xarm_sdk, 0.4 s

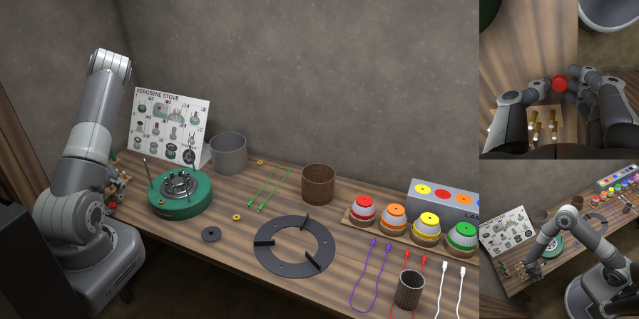R 409 367 824, 0 0 -100, -99 17 0, 28, tips 0 -26 175, 30 25 178, 0 26 178, -30 25 178. Base. Camera -260 -648 1764, 69 43 -58, 47 -88 -8
arm.set_servo_cartesian([408.9, 367.1, 823.5, 180.0, 0.0, -99.9])
arm.set_gripper_position(157)
arm.move_thumb(0.0, -25.8, 175.5)
arm.move_index(30.3, 24.6, 177.7)
arm.move_middle(0.0, 25.6, 178.1)
arm.move_ring(-30.3, 24.6, 177.7)
base.move(0.0, 0.0, 0.0)

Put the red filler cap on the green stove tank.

arm.set_servo_cartesian([408.9, 367.2, 829.2, 179.9, -0.1, -99.9])
arm.set_gripper_position(67)
arm.move_thumb(0.0, -17.9, 172.6)
arm.move_index(30.3, 20.1, 176.5)
arm.move_middle(0.0, 19.1, 176.1)
arm.move_ring(-30.3, 20.1, 176.5)
